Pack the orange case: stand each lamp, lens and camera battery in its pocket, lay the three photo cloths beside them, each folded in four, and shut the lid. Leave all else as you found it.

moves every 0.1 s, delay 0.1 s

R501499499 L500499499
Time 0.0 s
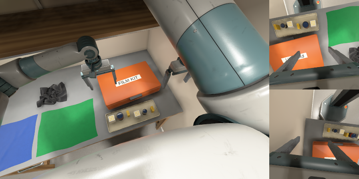C560 R555632338500600500404500472128e497503334 L453638341500600500404500472128e378577303 E483559

E510499
E534497
E567494
E599492
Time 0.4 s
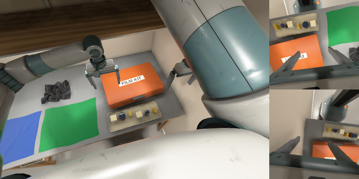C560 R563632333500600500402500479128e505503333 L462638344500600500402500479128e383577312 E487559

E619490
E623489
E610490
E582493
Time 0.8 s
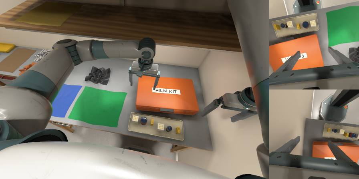C557 R603632288500600500404500528128e552504317 L519639347500600500404500528128e434578355 E515556

R499500499
hold
hold
hold
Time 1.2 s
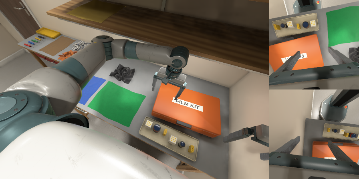C556 R612633264500600500412500548128e568504302 L543639339500600500412500548128e462578365 E528555

hold
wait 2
L494500499
L487502500
L475505502
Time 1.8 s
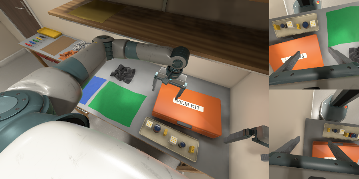C556 R612633263500600500413500549128e569504302 L542640339500600500413500549128e463578366 E528555

L464508504
L454511506
L448512507
L445513507
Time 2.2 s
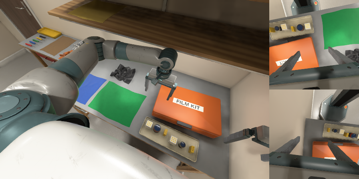C556 R612633263500600500413500549128e569504302 L532642340500600500413500549128e451580366 E528555

L444512507
L444513507
L445512507e442495491
L445512507
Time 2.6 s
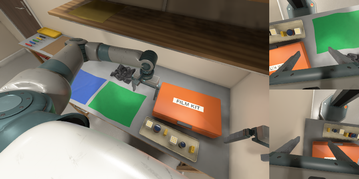C556 R613633263500600500413500549128e569504302 L511647344501600500413501549128e431581365 E528555

L445512506
L448512506
L454510505
L465508504
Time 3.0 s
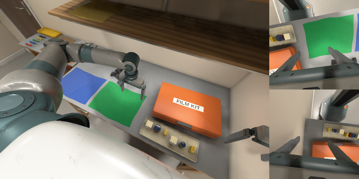C556 R613633263500600500413500549128e569504302 L493652347500600500413500549128e411579361 E528555

L476505502
R501500498 L487502501
L495500500
hold
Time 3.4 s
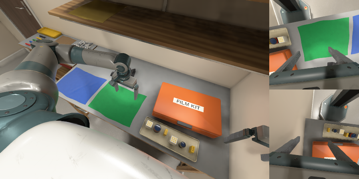C556 R613633263500600500413500549128e569504302 L485654348500600500413500549128e401577357 E528555

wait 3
L500498498
L501498497
hold
hold
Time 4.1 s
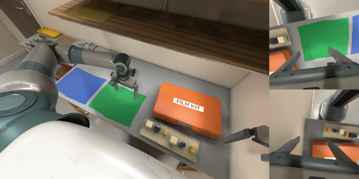C556 R613633263500600500413500549128e569504302 L484654348500600500413500549128e400577357 E528555

hold
hold
L500499499 B500506500
B500516500
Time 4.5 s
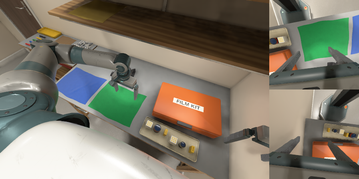C556 R613633263500600500413500549128e569504302 L484654348500600500413500549128e400577357 E528555

B500527500
B500538500
B500547500
B500553501
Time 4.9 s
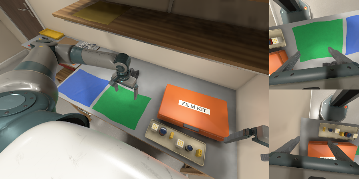C556 R612633264500600500413500549128e570504302 L484653349500600500413500549128e401577356 E528555

B500558501
B500561500
B500561500
B500559501
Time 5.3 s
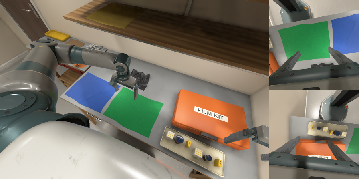C556 R613633263500600500413500549128e572504300 L484654348500600500413500549128e403577355 E528555

B500555501
B500549500
B500541500
B500531500
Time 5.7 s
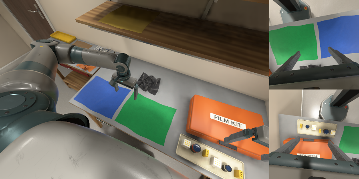C556 R613632263500600500413500549128e573504300 L485654348500600500413500549128e404577355 E528555

B500520500
B500509500
hold
hold
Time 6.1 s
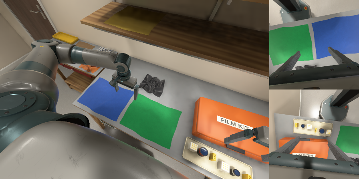C556 R614633263500600500413500549128e571504301 L485654348500600500413500549128e402577356 E528555

hold
hold
hold
hold
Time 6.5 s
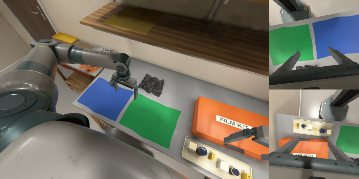C556 R613633264500600500413500549128e569504302 L484654348500600500413500549128e400577357 E528555

hold
hold
hold
hold
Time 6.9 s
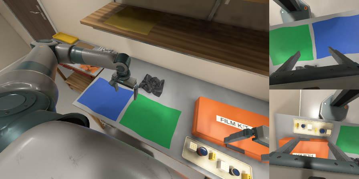C556 R613633263500600500413500549128e569504302 L484654348500600500413500549128e400577357 E528555

hold
E499500
E487499
E462498
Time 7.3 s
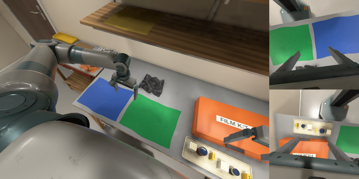C556 R613633264500600500412500548128e569504302 L484654348500600500412500548128e400577356 E528555

E428496
E396494
E373493
E364493
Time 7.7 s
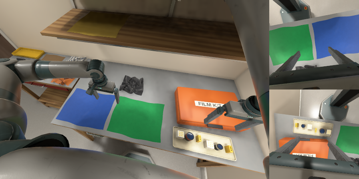C555 R597633298500600500402500518128e543504321 L448654338500600500402500518128e366578319 E509554

E369493
E388494
E420496
hold
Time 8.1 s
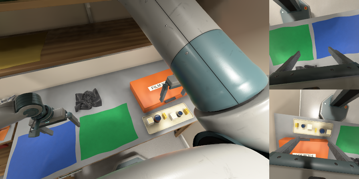C553 R547634340500600500406500465128e490505332 L400655297500600500406500465128e339578238 E478552

hold
hold
hold
hold
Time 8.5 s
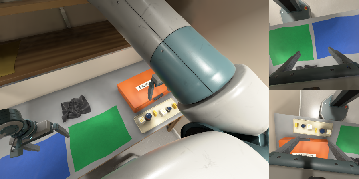C553 R535634345500600500411500455128e479505331 L393655286500600500411500455128e339578221 E472552

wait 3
R503500500
R504502502501502500500
R507504504501503500500e499510505
R509506506501505500500e498515507
R512507508502506500500e499520509
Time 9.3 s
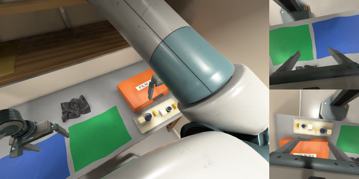C553 R536634346500600501410500456128e479506332 L393655286500600500411500455128e339578222 E472552

R515509511503507500500e498524511
R518510513504508500500e498529512
R521511516505509500500e498534513
R525512518506510500500e498538514
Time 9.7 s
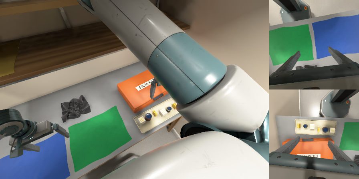C553 R541637349500600503407501464128e479514335 L393655286500600500411500455128e339578221 E472552

R528512521507510499500e499542514
R530512523507510499500e500546514
R532511526508509499500e500550513
R534510527510508498500e502554511
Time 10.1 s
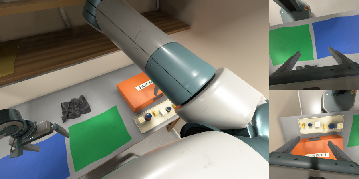C553 R548641355502600509404504474128e479527340 L393655286500600500411500455128e339578221 E472552

R535508529511506498500e502558509
R536506529511505497500e504560507 Le500501501
R535504530512503497500e505562504
R533503531512501497500e507562502
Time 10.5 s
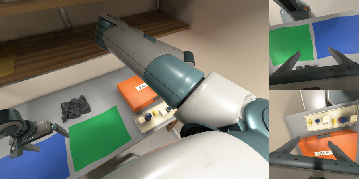C553 R561645366505598521402509484128e480546344 L393655286500600500411500455128e339578221 E472552

R530501531512499497500e508562499
R526500531511497497500e511564496
R521499530511495498500e511564493
R515499528510493498500e513562490
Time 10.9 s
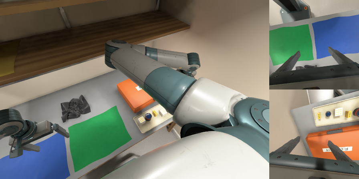C553 R571645376509594533402514486128e483567345 L393655286500600500411500455128e339578221 E472552

R510499525509491498500e513560487
R504500522508489498500e515556485
R499502519506488499500e515555483
R495503516505487500500e516551482
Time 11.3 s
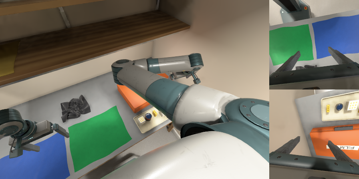C553 R576645386508590543404519478128e488588341 L393655286500600500411500455128e339578221 E472552

R491505513503486500500e517548481
R489506510502486500500e516543481
R487508506501487501500e515539481
R485509503501488501500e514535481
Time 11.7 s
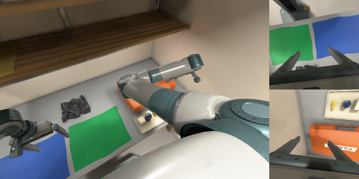C553 R573647391501588547409520464128e493605335 L393655286500600500411500455128e339578221 E472552

R485509500500488501500e513531482
R486509498499489501500e511526484
R488508497499491501500e510521487
R490507497499493501500e508517488
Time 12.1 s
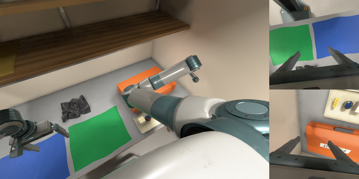C553 R567650392494589546415520451128e498616329 L393655286500600500411500455128e339578221 E472552

R492506498499494501500e507513491
R495504498e505508494
R498502498
R500500499500499501500
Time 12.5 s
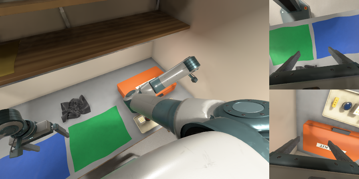C553 R564652391490589544419518445128e500621325 L393655286500600500411500455128e339578221 E472552

hold
hold
hold
hold
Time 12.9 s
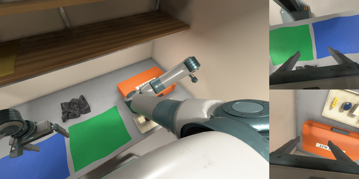C553 R564652391489589544419517444128e501621325 L393655286500600500411500455128e339578221 E472552

hold
R502499498
hold
hold
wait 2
